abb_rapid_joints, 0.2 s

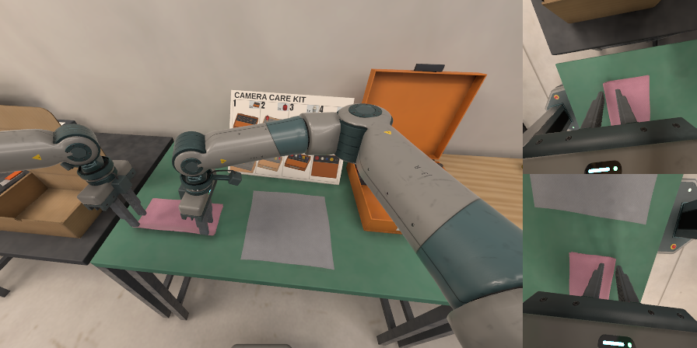R joints 88 -1 -94 101 -94 82 19, 466 158 45, 1 7 -100, -99 12 0, 28. L joints 109 66 -121 120 -87 71 -46, 491 365 46, -1 -8 -100, 99 -12 0, 28. Torso joints 632. Base. Head 0 44. Camera 138 4 561, 72 0 -69, 0 -100 0
T_ROB_R: MoveAbsJ [88.0,-1.1,-94.3,100.7,-94.3,82.0,18.8], vmax, fine, tool0;
T_ROB_R: g_MoveTo 28.0;
T_ROB_L: MoveAbsJ [109.1,66.0,-121.0,120.2,-86.6,71.2,-45.7], vmax, fine, tool0;
T_ROB_L: g_MoveTo 27.8;
Set_torso [631.6];
Set_base [0.0,0.0,0.0];
Set_head [0.0,43.6];

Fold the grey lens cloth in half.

T_ROB_R: MoveAbsJ [90.9,3.9,-91.7,105.6,-91.1,84.0,18.5], vmax, fine, tool0;
T_ROB_R: g_MoveTo 32.0;
T_ROB_L: MoveAbsJ [112.4,61.7,-119.5,121.9,-83.2,73.3,-40.4], vmax, fine, tool0;
T_ROB_L: g_MoveTo 31.8;
Set_base [-0.1,0.0,0.0];
Set_head [-0.2,43.4];
